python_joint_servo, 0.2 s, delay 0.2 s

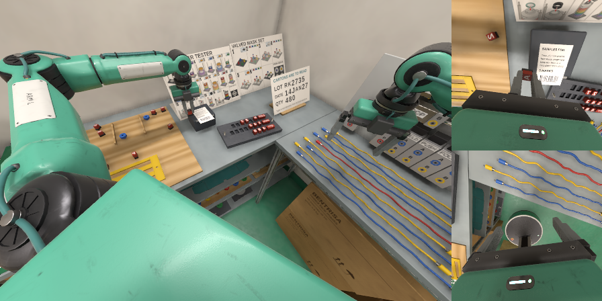R joints 98 37 -84 104 -82 99 -112, 560 -141 232, 0 0 -100, 0 -100 0, 110. L joints 111 71 -116 99 96 -84 78, 552 481 128, -1 0 -100, 79 -61 -1, 19. Torso joints 627. Base. Head 29 51. Camera 121 39 562, 55 31 -78, 49 -87 0
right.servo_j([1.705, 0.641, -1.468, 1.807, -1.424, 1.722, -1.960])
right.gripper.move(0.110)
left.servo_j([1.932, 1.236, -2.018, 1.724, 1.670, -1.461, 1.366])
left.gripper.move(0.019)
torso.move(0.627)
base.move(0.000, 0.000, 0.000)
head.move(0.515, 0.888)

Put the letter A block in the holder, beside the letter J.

right.servo_j([1.706, 0.641, -1.468, 1.807, -1.423, 1.723, -1.959])
left.servo_j([1.882, 0.992, -1.995, 1.668, 1.729, -1.399, 0.873])
left.gripper.move(0.000)
